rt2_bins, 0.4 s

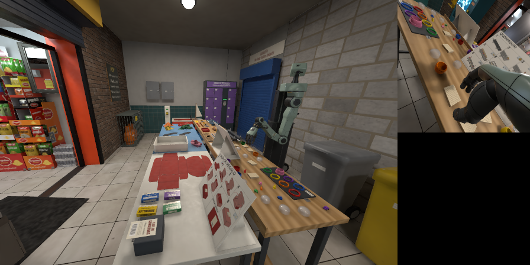R 261 -376 76, -1 -5 -100, 78 -62 3, 56, tips 19 19 149, 31 94 150, 8 94 150, -13 49 79. Base. Camera 1653 -645 565, -94 -20 -28, -21 98 2

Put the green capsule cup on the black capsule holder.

0 55 102 128 135 125 109 130 128 128 128 128 128 128 128 128 128 128 128 128 128 128 128
